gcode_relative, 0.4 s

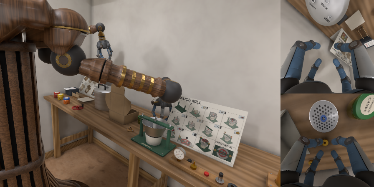R 762 -127 832, 0 0 -100, 71 71 0, 46, tips 0 -33 179, 33 0 179, 0 33 179, -33 0 179. L 607 546 1229, 29 17 -94, -93 -18 -32, 69, tips 0 45 179, 45 0 179, 0 -44 179, -44 0 178. Base. Camera -72 -902 1304, 60 76 -25, 80 -60 8

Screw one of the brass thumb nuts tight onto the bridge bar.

T1 G91 G1 X-0.2 Y-4.6 Z-4.0 A0.0 B0.0 C0.0 S46.0
T2 G91 G1 X0.0 Y0.0 Z0.0 A0.0 B0.0 C0.0 S69.3
